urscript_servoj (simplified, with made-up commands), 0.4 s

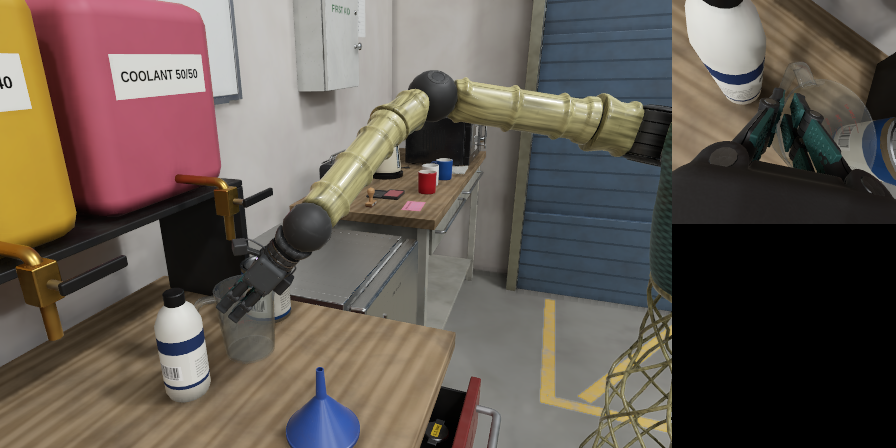R joints 105 22 52 72 66 56 88, 1053 -205 1059, 61 -31 -73, -40 -92 5, 11. Torso joints 769. Camera 1057 621 1496, -24 -91 -33, -96 26 -3
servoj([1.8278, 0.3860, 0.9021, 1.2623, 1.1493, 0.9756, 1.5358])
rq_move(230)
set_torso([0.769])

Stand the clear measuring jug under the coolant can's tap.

servoj([1.8266, 0.3838, 0.9005, 1.2625, 1.1469, 0.9793, 1.5417])
rq_move(139)
